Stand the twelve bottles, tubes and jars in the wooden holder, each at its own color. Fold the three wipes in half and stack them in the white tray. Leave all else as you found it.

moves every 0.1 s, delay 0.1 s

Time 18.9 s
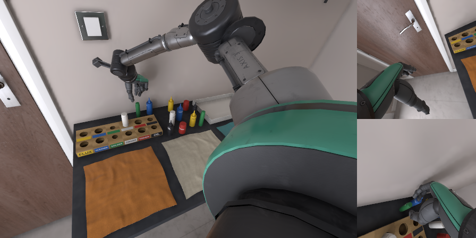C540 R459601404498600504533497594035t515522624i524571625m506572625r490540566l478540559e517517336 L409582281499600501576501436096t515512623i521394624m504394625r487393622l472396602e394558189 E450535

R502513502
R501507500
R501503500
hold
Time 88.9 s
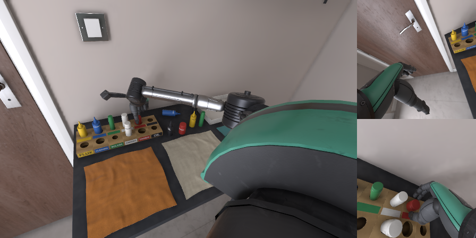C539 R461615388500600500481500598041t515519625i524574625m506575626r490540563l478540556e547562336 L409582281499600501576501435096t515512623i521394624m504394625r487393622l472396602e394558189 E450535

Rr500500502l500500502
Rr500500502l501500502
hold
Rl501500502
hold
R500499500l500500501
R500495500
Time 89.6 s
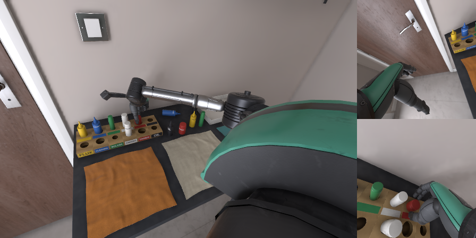C539 R461615388500600500481500598041t515519625i524574625m506575626r490541566l479539559e547562336 L409582281499600501576501435096t515512623i521394624m504394625r487393622l472396602e394558189 E450535

R500490500
R500481500
R500473500
R501467500
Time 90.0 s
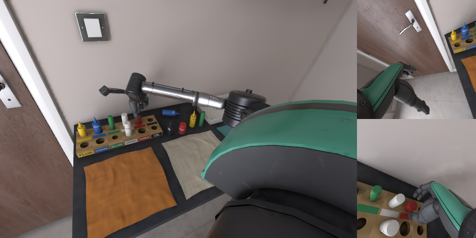C539 R461608388500600500481500598041t515519625i524574625m506575626r490541566l479539559e548560336 L409582281499600501576501435096t515512623i521394624m504394625r487393622l472396602e394558189 E450535

R503466500
R510470499499501500500
R519477498499502500500
R528486498500504500500
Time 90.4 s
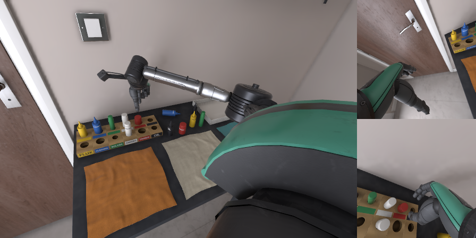C539 R465596388500600500482500598041t515519625i524574625m506575626r490541566l479539559e552555337 L409582281499600501576501435096t515512623i521394624m504394625r487393622l472396602e394558189 E450535

R533494497500505500500
R535499497500505500500
R535500497500504500500
R534500498500504500500
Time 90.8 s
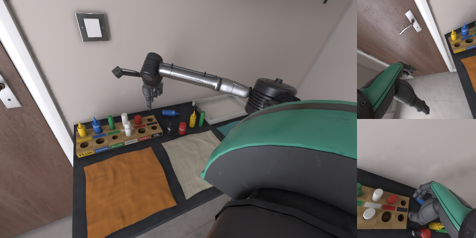C539 R479595387500600501489499599041t515519625i524574625m506575626r490541566l479539559e564549334 L409582281499600501576501435096t515512623i521394624m504394625r487393622l472396602e394558189 E450535

R535500497499504500500
R535499497499505500500
R535499497499505500500
R534500497500504500500
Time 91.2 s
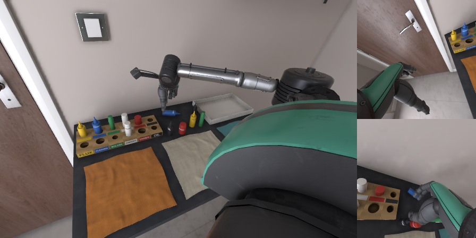C539 R494595385500600500495500600041t515519625i524574625m506575626r490541566l479539559e575539329 L409582281499600501576501435096t515512623i521394624m504394625r487393622l472396602e394558189 E450535

R535500497500504500500
R535501497500505500500
R533503497499505500500
R526513498499503500500e510487489
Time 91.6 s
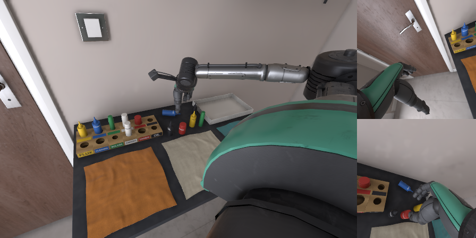C539 R510596384500600500503500600041t515519625i524574625m506575626r490541566l479539559e583527322 L409582281499600501576501435096t515512623i521394624m504394625r487393622l472396602e394558189 E450535

R517524499500502500500
R508530500
R503531500
R500524500
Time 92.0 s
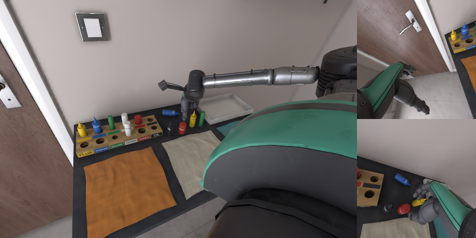C539 R513607384499600500504501600041t515519625i524574625m506575626r490541566l479539559e584527322 L409582281499600501576501435096t515512623i521394624m504394625r487393622l472396602e394558189 E450535

R500515500
R500507499
hold
hold
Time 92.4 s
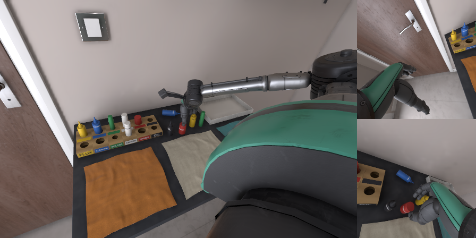C539 R513611384499600500504500600041t515519625i524574625m506575626r490541566l479539559e583529323 L409582281499600501576501435096t515512623i521394624m504394625r487393622l472396602e394558189 E450535

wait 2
R499502499
R499506497
R499511497500499499500
R499513499
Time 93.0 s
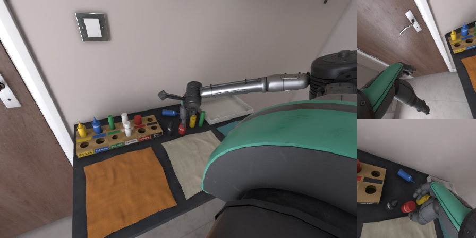C539 R513614383500600500503500600041t515519625i524574625m506575626r490541566l479539559e582530323 L409582281499600501576501435096t515512623i521394624m504394625r487393622l472396602e394558189 E450535

R500512500500500500500
R500509500
R500505499
hold
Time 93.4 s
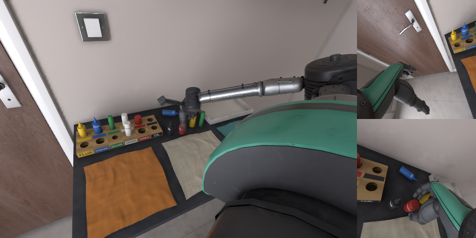C539 R512618383500600500503500600041t515519625i524574625m506575626r490541566l479539559e581532324 L409582281499600501576501435096t515512623i521394624m504394625r487393622l472396602e394558189 E450535

hold
hold
Rt500507499i500495500m500494499
hold
Rt500506500i500495500m500494500
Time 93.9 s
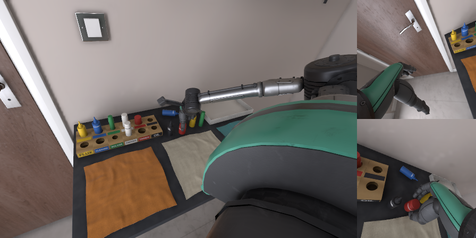C539 R512618383500600500503500600032t515524624i524571625m506570625r490541566l479539559e581532324 L409582281499600501576501435096t515512623i521394624m504394625r487393622l472396602e394558189 E450535

Rt500503500i500495500m500495500
Rt500503500i500495500m500495500
Rt500504500i500495500m500495500
Rt500499500i500494500m500500499
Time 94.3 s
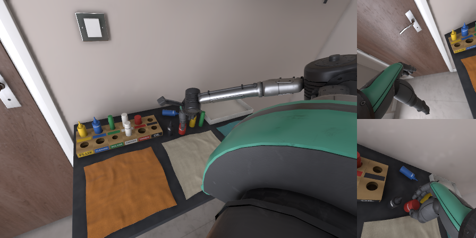C539 R512618383500600500503500600025t515526625i524566626m506566626r490541566l479539559e581532324 L409582281499600501576501435096t515512623i521394624m504394625r487393622l472396602e394558189 E450535

Rt500503499i500499499m500499499
Rt500508498i499498499m500497499r500500499l500500499
R501500500t501511498i499498499m500496499r500500497l500500497
Rt501509498l501500497
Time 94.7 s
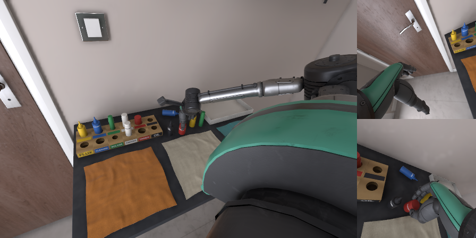C539 R512618383500600500503500600024t515527624i524565625m506566625r490541565l479539558e581532324 L409582281499600501576501435096t515512623i521394624m504394625r487393622l472396602e394558189 E450535

Ri500496499m500495499r500500497
Ri500495499r500500497l501501498
Rm500495498l500500498
Rr500500497l500500498
R500497500t500509498i499496499r500500497l500500498
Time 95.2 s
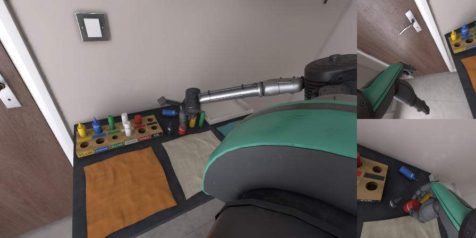C539 R513618383500600500503500600023t515527624i524565625m506565625r490540561l479540555e581532324 L409582281499600501576501435096t515512623i521394624m504394625r487393622l472396602e394558189 E450535

R500492500l500501498
R500484500r499501498l500501498
R500475500r499501498l500501498
R499468500t501510498
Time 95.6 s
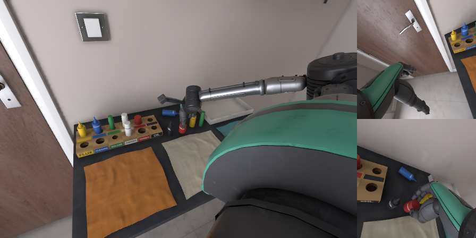C539 R513612383500600500503500600024t515527624i524565625m506565625r490541558l479541552e583529323 L409582281499600501576501435096t515512623i521394624m504394625r487393622l472396602e394558189 E450535

R499464500i499495499r500501499l500501499
R500464500m500495499
R500464500
R497466499500501500500t501511497m500494498r500501499
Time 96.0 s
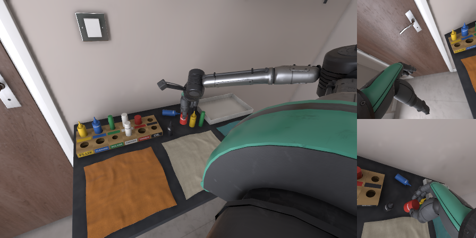C539 R512599383500600500503500600023t515527624i524565626m506565625r490542557l478541551e585524320 L409582281499600501576501435096t515512623i521394624m504394625r487393622l472396602e394558189 E450535

R490468498500502500500i499495498
R481475497500503500500r500501499
R472486496500504499500
R467495495500505499500
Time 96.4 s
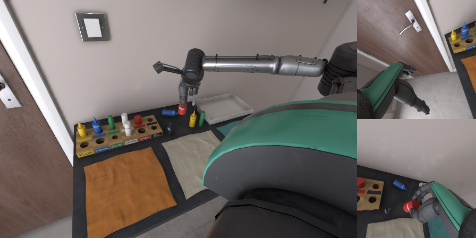C539 R507587382500600500507500600023t516527624i524565625m506565625r490543556l478542551e582528323 L409582281499600501576501436096t515512623i521394624m504394625r487393622l472396602e394558189 E450535

R465500494500506499500
R464500494500506499500
R464500494500506499500
R464500494500506499500e461531516
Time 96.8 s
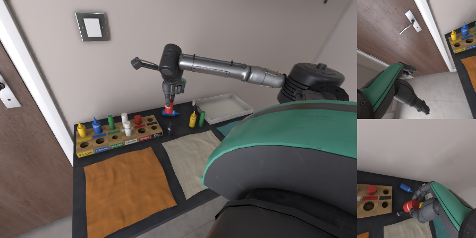C539 R492586380502600500515500599023t516527624i524565625m506565625r490543556l478542551e569545332 L409582281499600501576501436096t515512623i521394624m504394625r487393622l472396602e394558189 E450535

R464500494501506499500
R465500494501506499500
R465502493501506499500
R468506494501505499500
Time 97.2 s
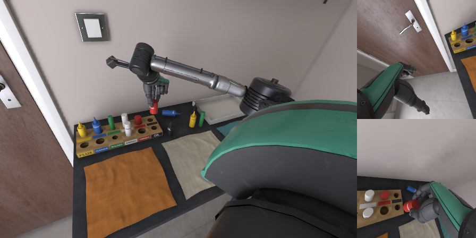C539 R476587377503600500525499597023t516527624i524565625m506565625r490543556l478542551e551555337 L409583281499600501576501436096t515512623i521394624m504394625r487393622l472396602e394558189 E450535

R473515496500504499500
R482525497500503500500
R492531498
R499534499
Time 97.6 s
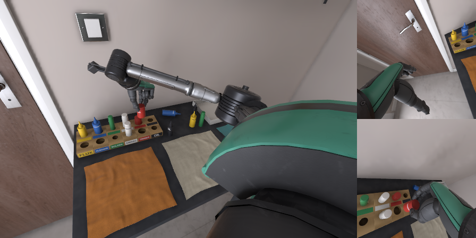C539 R468594376504600500529499596023t516527624i524565625m506565625r490543556l478542551e542560337 L409583281499600501576501435096t515512623i521394624m504394625r487393622l472396602e394558189 E450535

R501533500
R501528500t499511497m500494497
R500519500
R500510500
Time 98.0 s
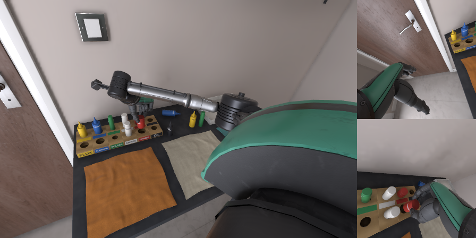C539 R468608376504600500529499596023t515527624i524564625m507565625r490543556l478542551e543564335 L409583281499600501576501435096t515512623i521394624m504394625r487393622l472396602e394558189 E450535

R500504499
hold
hold
hold
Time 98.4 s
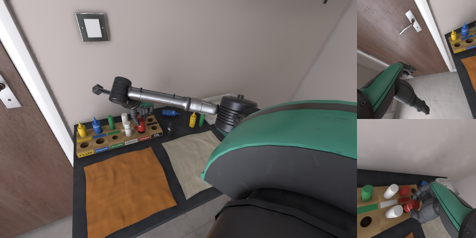C539 R468609376503600500529499596023t514527624i524564625m507565625r490543556l478542551e543564335 L409583281499600501576501435096t515512623i521394624m504394625r487393622l472396602e394558189 E450535

hold
R500500500t501511498
R501501500
R501502500
R501503500
R500504500
R500504500
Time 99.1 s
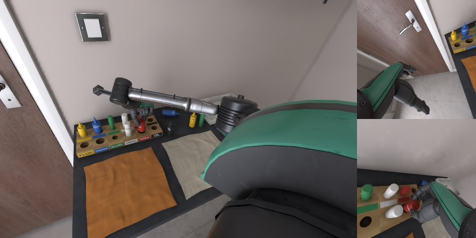C539 R468610376503600500529499596023t515527624i524564625m507565625r490543556l478542551e543565335 L409583281499600501576501435096t515512623i521394624m504394625r487393622l472396602e394558189 E450535

R500503500
R500504500
R500505500e501498501
R501506500
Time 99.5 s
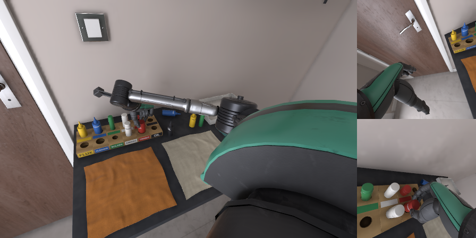C539 R468612376503600500529499596023t515527624i524564625m507565625r490543556l478542551e543565335 L409583281499600501576501436096t515512623i521394624m504394625r487393622l472396602e394558189 E450535

R501505500
R500505499
R500505500
R500505500t502511497i500496499m499493498
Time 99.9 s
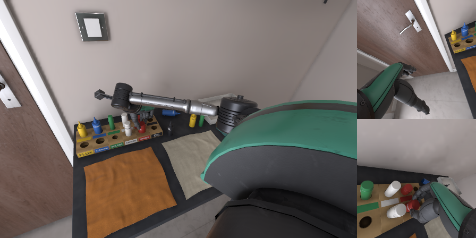C539 R468614376503600500529499596023t515527624i524564625m507565625r490543556l478542551e543565335 L409582281499600501576501435096t515512623i521394624m504394625r487393622l472396602e394558189 E450535

R500505500
R500505500
R500504500
R500499500
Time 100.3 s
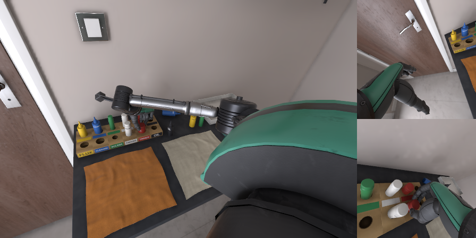C539 R468616376503600500529499596023t516527624i524564625m506565625r490543556l478542551e543566335 L409582281499600501576501435096t515512623i521394624m504394625r487393622l472396602e394558189 E450535

hold
R500500500
hold
hold
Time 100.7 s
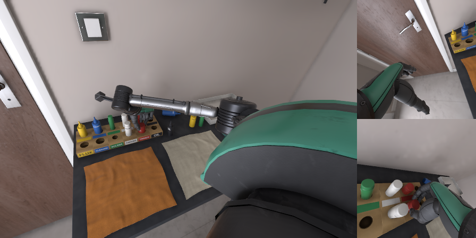C539 R468616376503600500529499596023t516527624i524564625m506565625r490543556l478542551e543566334 L409582281499600501576501435096t515512623i521394624m504394625r487393622l472396602e394558189 E450535

hold
Rt500509498i499497499m500495498
Rt500503499i500499499m500498499
Rt500499500i500501500m500501500
Rt500499500i500501500m500501500
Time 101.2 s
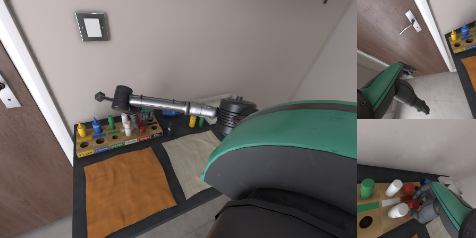C539 R468616376503600500529499596024t516526624i524565625m506565625r490543556l478542551e543566335 L409582281499600501576501435096t515512623i521394624m504394625r487393622l472396602e394558189 E450535

Rt500498500i500502500m500502500
Rt500498500i500502500m500502500
Rt500496500i500505500m500505500r500500501l500500501
Rr500498504l500500503
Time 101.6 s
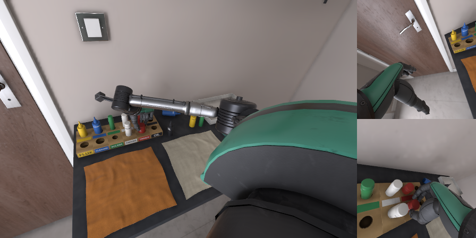C539 R468616376503600500529499596030t516524624i524568625m506569625r490543556l478542551e543566335 L409582281499600501576501435096t515512623i521394624m504394625r487393622l472396602e394558189 E450535

Rt499498500i500504500r500499504l500499503
Rr500498506l501498505
hold
Rm501501500r500500504l500500503
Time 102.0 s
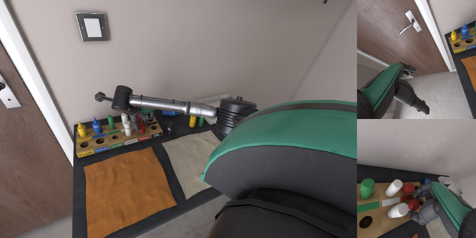C539 R468616376503600500529499596036t515522624i524572625m506572625r490540562l479540556e543566335 L409582281499600501576501435096t515512623i521394624m504394625r487393622l472396602e394558189 E450535

Rr500500502l500500502
Ri499500500r500500502l500500502
Rr500500502l501499502
hold
R501496500r500500501
R501490500
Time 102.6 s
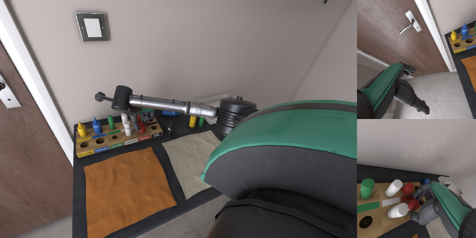C539 R468615376503600500529499596036t515521624i523572625m507573625r490540566l479539560e543565335 L409582281499600501576501435096t515512623i521394624m504394625r487393622l472396602e394558189 E450535

R500481500
R499474499
R500468499
R501467500
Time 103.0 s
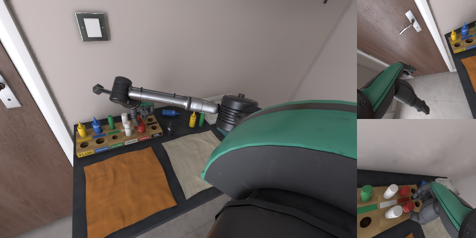C539 R468604376503600500529499596036t515521624i523572625m507573625r490540566l479539560e543563336 L409582281499600501576501435096t515512623i521394624m504394625r487393622l472396602e394558189 E450535

R503467503
R508470506
R516478511499501501500
R523488515
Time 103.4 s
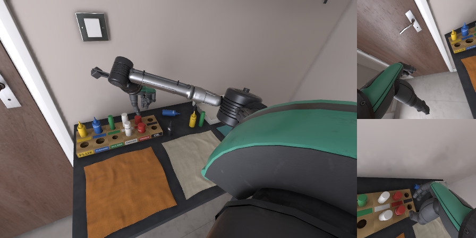C539 R471593378503600500529499596036t515521624i523572625m507573625r490540566l479539560e546559337 L409582281499600501576501435096t515512623i521394624m504394625r487393622l472396602e394558189 E450535

R527496518
R528499519e525486498
R529499519
R529499519500501501500
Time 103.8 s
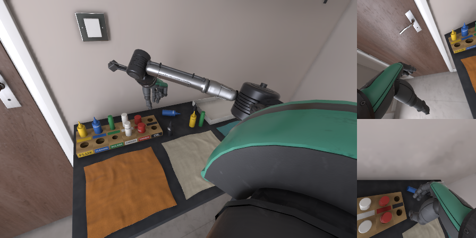C539 R483592386502600500530500595036t515521624i523572625m507573625r490540566l479539560e556554336 L409582281499600501576501435096t515512623i521394624m504394625r487393622l472396602e394558189 E450535

R528500519
R528499519
R528500519
R529499519501501501500
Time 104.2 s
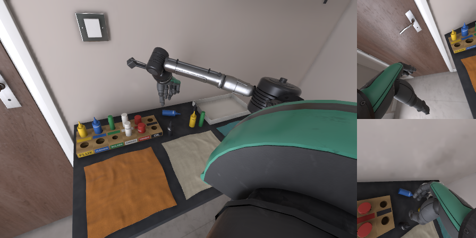C539 R495592394502600499530500595036t515521624i523572625m507573625r490540566l479539560e564549334 L409583281499600501576501435096t515512623i521394624m504394625r487393622l472396602e394558189 E450535

R529500519
R528499519
R528500519
R528499519500501500500
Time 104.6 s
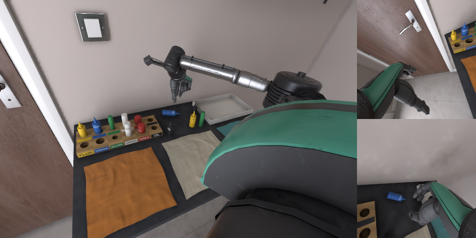C539 R506593402501600500531500595036t515521624i523572625m507573625r490540566l479539560e571543331 L409583281499600501576501435096t515512623i521394624m504394625r487393622l472396602e394558189 E450535

R528500519
R528499519500501501500
R529499518
R529500518
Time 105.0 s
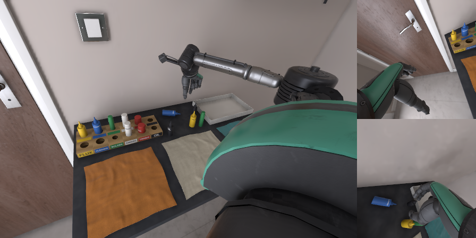C539 R518593410500600499533501595036t515521624i523572625m507573625r490540566l479539560e575539329 L409583281499600501576501435096t515512623i521394624m504394625r487393622l472396602e394558189 E450535

R527504518
R524510517
R517520511
R509528506
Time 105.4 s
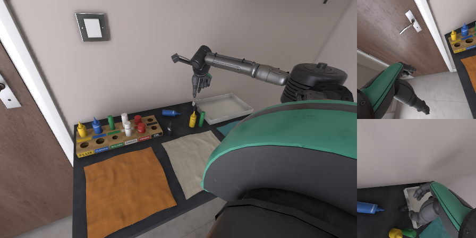C539 R528597417500600499533501595036t515521624i523572625m507573625r490540566l479539560e576538329 L409583281499600501576501435096t515512623i521394624m504394625r487393622l472396602e394558189 E450535

R503531502
R501529500
R500523499
R500514500
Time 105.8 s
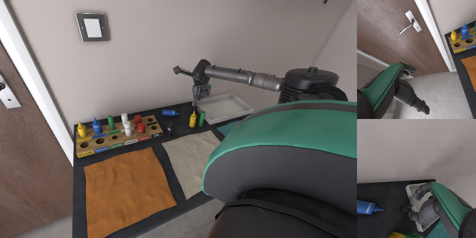C539 R529610417500600499533501595036t515521624i523572625m507573625r490540566l479539560e574541329 L409583281499600501576501435096t515512623i521394624m504394625r487393622l472396602e394558189 E450535

R500507499
hold
hold
R500499500
